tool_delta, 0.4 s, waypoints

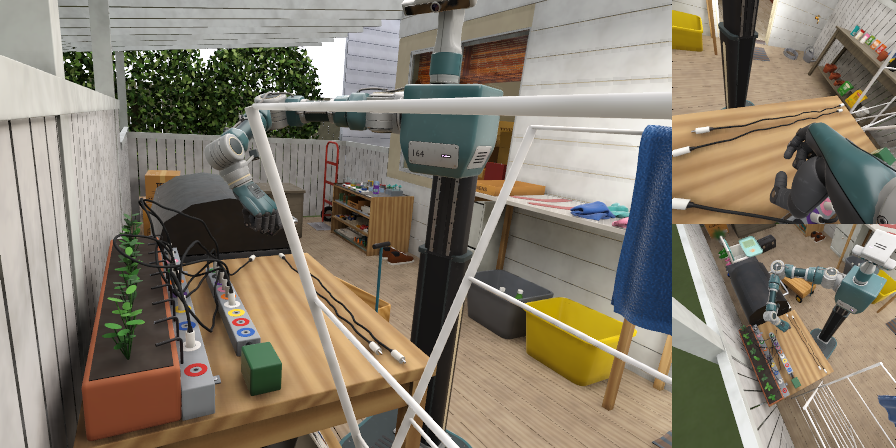R -173 294 1011, -7 97 22, 92 15 -36, 10, tips 18 29 106, 17 65 108, 6 43 74, -10 41 66, -21 39 60. Base. Camera 421, 2 25 97, 100 -6 0

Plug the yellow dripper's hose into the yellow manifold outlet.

R570414621494537464500t500499500i500500500m500500500r500501499l500500500 B500500500
